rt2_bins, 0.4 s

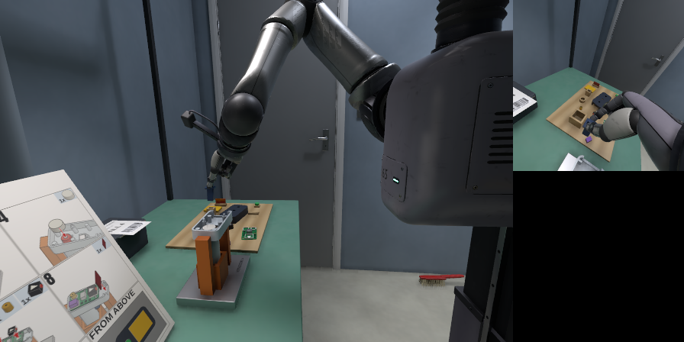R 444 -157 191, 51 -1 -86, -1 -100 1, 0, tips 13 31 104, 14 46 106, 5 38 53, -8 36 47. Base. Camera 260 361 329, 15 -97 -21, -99 -15 -4

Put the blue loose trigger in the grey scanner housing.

0 111 173 115 127 127 129 255 128 128 128 128 128 128 128 128 128 128 128 128 128 128 128
